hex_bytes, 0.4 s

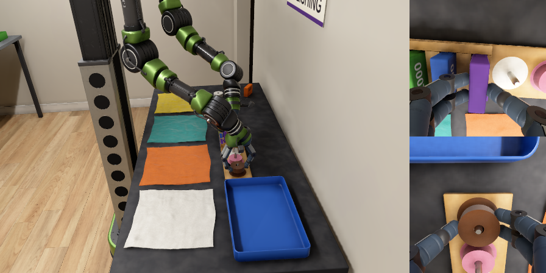R 86 696 977, 0 100 -1, -99 0 -12, 41, tips 0 -29 145, 12 28 147, -12 30 147. L 78 665 1167, -2 100 2, 1 2 -100, 17, tips 0 18 145, 12 -17 146, -12 -16 147. Base. Camera 737, -2 50 86, 100 5 0

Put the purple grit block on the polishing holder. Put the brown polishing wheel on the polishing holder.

7FF802875800800800CA180080080080080080080080080080B808840800800800FBF800800800800800800800800800800800800
